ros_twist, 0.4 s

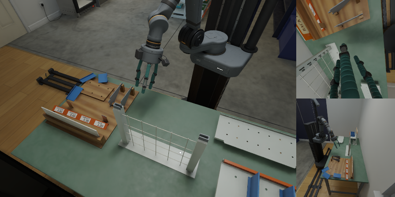R 529 -121 178, 39 2 -92, -73 -60 -33, 62. Base. Camera 958 289 768, -49 -44 -75, -64 76 -3

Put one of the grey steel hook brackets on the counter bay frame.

twist: {linear: {x: 0.012, y: -0.199, z: -0.130}, angular: {x: 0.08, y: -0.03, z: 0.24}}
gripper: {position: 0.044}
cmd_vel: {linear: {x: 0.000, y: 0.000}, angular: {z: 0.000}}
